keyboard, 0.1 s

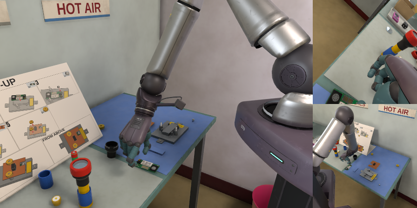R -42 450 574, 1 100 1, -44 1 -90, 30, tips 16 16 107, 16 78 107, 6 43 75, -10 40 66, -21 39 59. Base. Camera 1273, 1 42 91, 100 -2 0

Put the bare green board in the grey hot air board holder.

> d2 w2
